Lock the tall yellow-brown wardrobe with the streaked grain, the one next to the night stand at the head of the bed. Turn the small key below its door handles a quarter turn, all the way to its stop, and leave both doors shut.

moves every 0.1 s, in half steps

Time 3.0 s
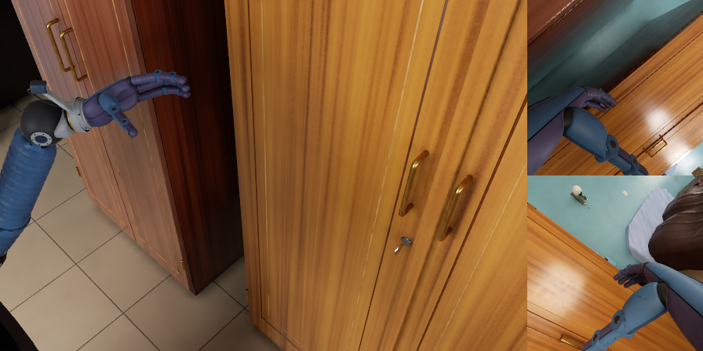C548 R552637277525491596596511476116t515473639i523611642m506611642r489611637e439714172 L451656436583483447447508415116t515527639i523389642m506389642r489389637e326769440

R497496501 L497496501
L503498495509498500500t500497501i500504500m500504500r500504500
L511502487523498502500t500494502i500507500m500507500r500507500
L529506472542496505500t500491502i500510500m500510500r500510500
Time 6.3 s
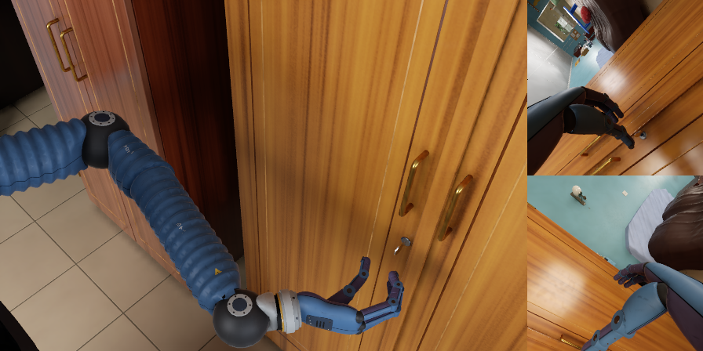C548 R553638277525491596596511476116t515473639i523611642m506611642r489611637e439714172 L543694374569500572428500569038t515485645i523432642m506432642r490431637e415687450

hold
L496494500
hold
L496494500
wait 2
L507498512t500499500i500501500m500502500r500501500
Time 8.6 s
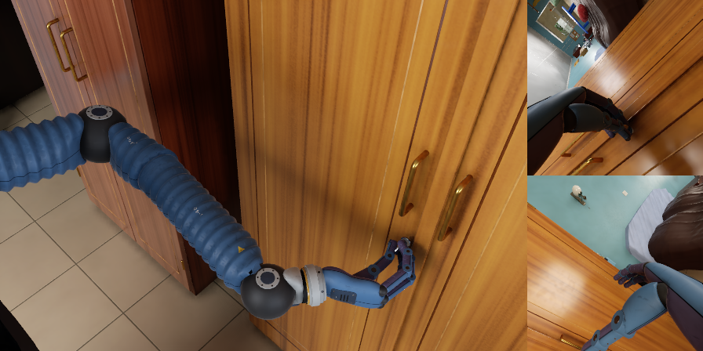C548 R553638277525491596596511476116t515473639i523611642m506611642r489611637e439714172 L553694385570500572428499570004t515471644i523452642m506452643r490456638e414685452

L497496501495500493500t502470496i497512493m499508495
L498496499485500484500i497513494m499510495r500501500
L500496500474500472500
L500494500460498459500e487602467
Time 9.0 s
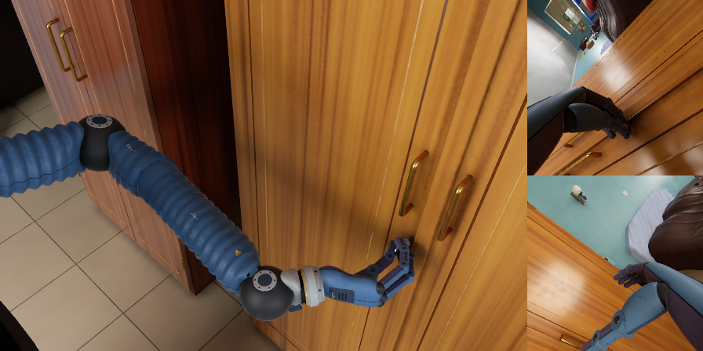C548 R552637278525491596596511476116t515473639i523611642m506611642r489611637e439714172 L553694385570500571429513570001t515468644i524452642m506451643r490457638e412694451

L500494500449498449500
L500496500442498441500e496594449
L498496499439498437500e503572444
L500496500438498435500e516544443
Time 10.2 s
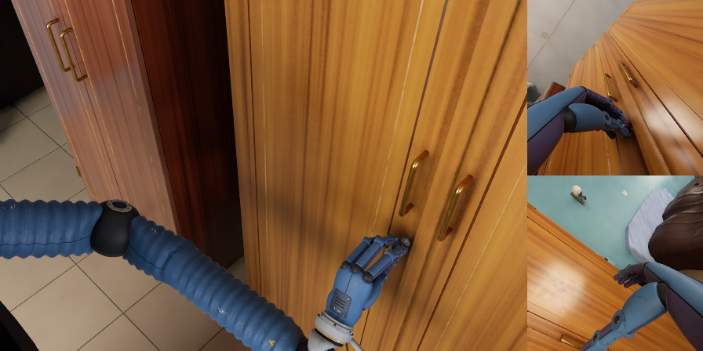C548 R553637277525491596596511476116t515473639i523611642m506611642r489611637e439713172 L553694385570499572516598485001t514468644i523453642m506450643r490458638e420721418

L496496503476500480500t505473496i497511494m500513493e513508460
L496494503483500485500e515494474
R497496501 L496494503489498490500i497510495m499516492
hold
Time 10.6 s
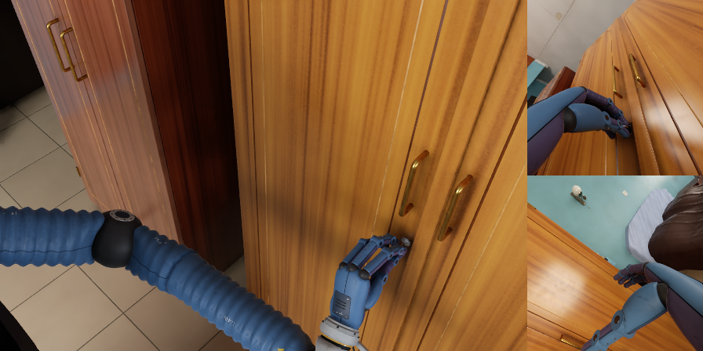C548 R552637277525491596596511476116t515473639i523611642m506611642r489611637e439713172 L553694385570499572528592474002t514468644i523454641m508448644r490458638e422721414

hold
hold
L496494500t505480498i498507497m498512494
L494494499t502493500i499502499m499504498
L491494496t500501500i500499500m501500500
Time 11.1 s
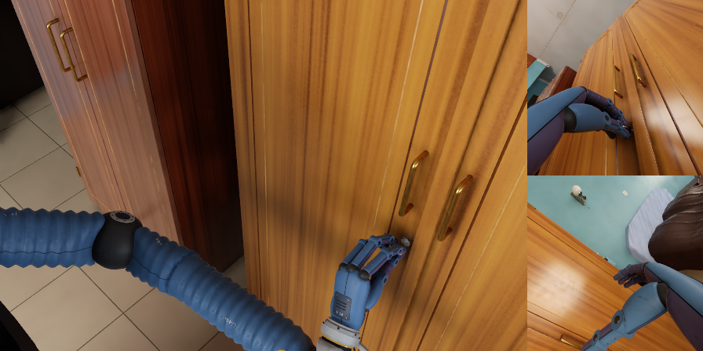C548 R553638277525491596596511476116t515473639i523611642m506611642r489611637e439713172 L553694384569499572528592474004t513469645i523454641m506448644r490458638e422721413

L489496495m501499500r500499500
L484496488i500499500r500498500
L473496478502502501500t500500501i500499499m500499499e498504499
L453496464507502508500t500503500i500497499m500497499r500496500e493506514
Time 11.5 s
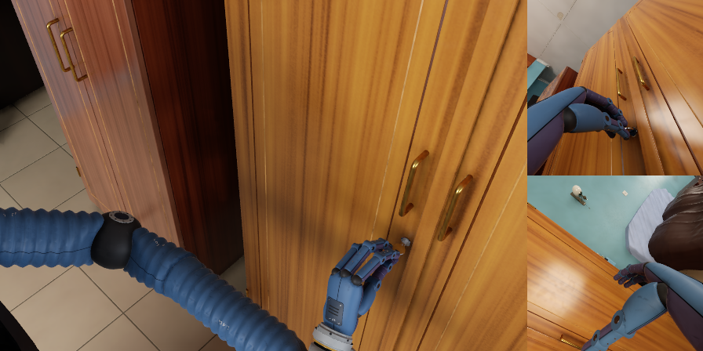C548 R553638277525491596596511476116t515473639i523611642m506611642r489611637e439714172 L549694381570499572527593474005t513470645i523452641m507446644r490456638e421722414

L434496457516500517500t500507500i500491500m500493499r500491500e483508530
L418496454521500521500t501511499i500487501m499491499r500492499e478510541
L409494454524500523500t501512499i500486501m499490499r500487499e473510542
L411496459523500522500t501513499i500487501m499490499r500484500e464532529
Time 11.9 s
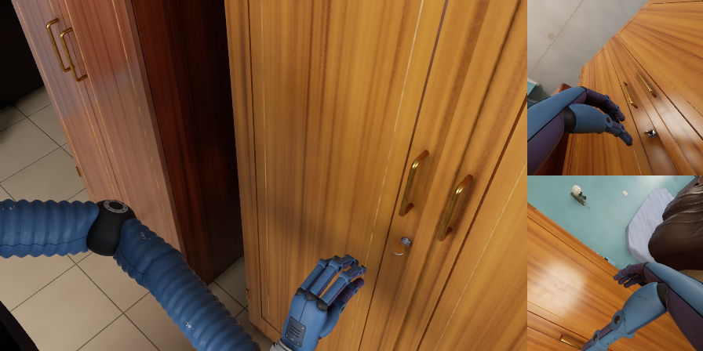C548 R552637277525491596596511476116t515473639i523611642m506611642r489611637e439714172 L532694371570500571512599488029t514481644i523438641m507436642r490444637e416724423

L422494469518500518500t501513500i500488501m499490500r500480501e463538518
L442498481512500512500t500513499i500488501m500490500r500484501
L463494489510500507500t500512498i500489500m500490500r500487500
L482496496t500511498i500489500m500489500r500488500
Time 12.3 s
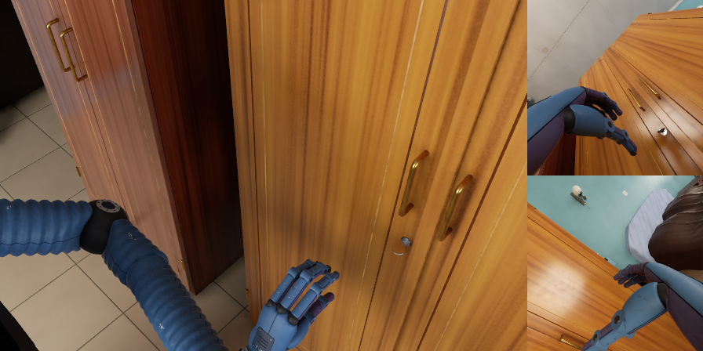C548 R552637277525491596596511476116t515473639i523611642m506611642r489611637e439714172 L522694368570500571504600496055t514495644i523424642m506424642r490425638e410729427

L492496498
L496496498t500504499m500496500
Lr500499500
Lt500499500
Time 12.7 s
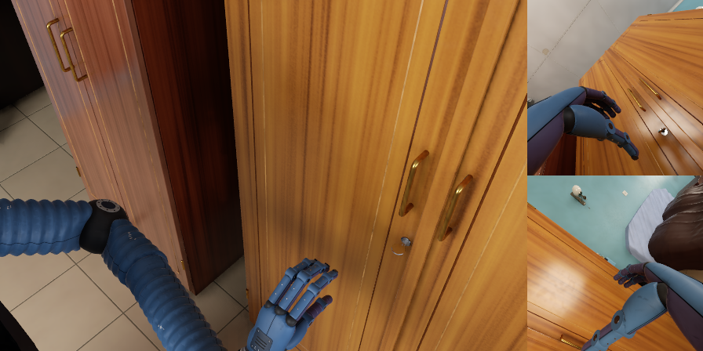C548 R553638277525491596596511476116t515473639i523611642m506611642r489611637e439713172 L522694367570500571504600497068t515500643i523417642m506417642r490416638e409729428

hold
hold
hold
hold
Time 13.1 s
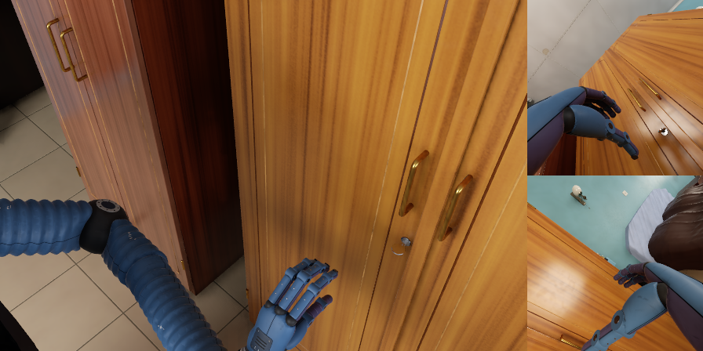C548 R553638277525491596596511476116t515473639i523611642m506611642r489611637e439714172 L522694367570500571504600497068t515500643i523417642m506417642r490416638e409729428

hold
hold
hold
hold
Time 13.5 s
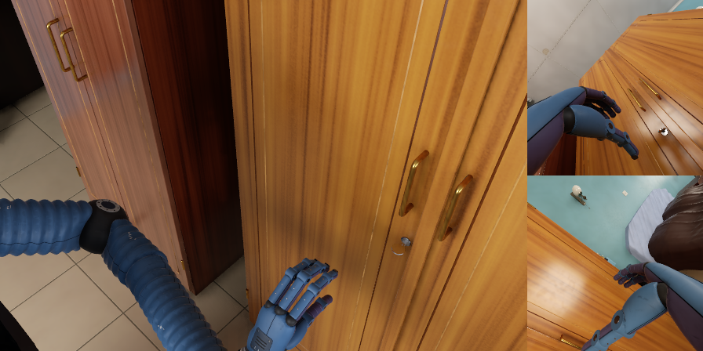C548 R553638277525491596596511476116t515473639i523611642m506611642r489611637e439714172 L522694367570500571504600497068t515500643i523417642m506417642r490416638e409729428

done
